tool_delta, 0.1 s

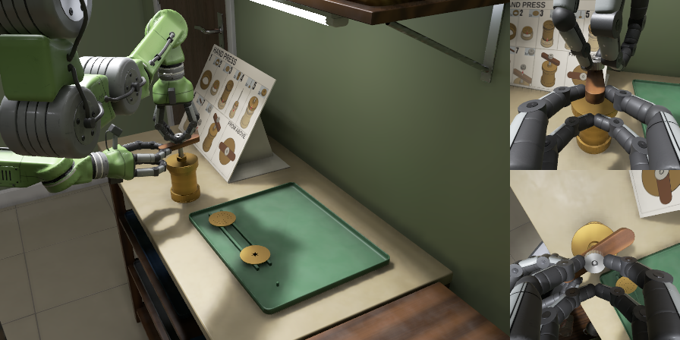R -202 508 1131, 0 100 0, 100 0 10, 19, tips 18 -18 146, 18 17 146, -18 5 142, -18 -6 142. L -244 552 1115, 77 20 61, 62 0 -78, 16, tips 18 16 146, 18 -16 146, -18 -6 142, -18 5 142. Base. Camera 683, -2 47 88, 100 3 0

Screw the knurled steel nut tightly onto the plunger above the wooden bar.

R501492503500500551484t500523490i500469485m500481488r500520489 L500500500500500500485t500482492i501525488m500513493r500487493 B500500500
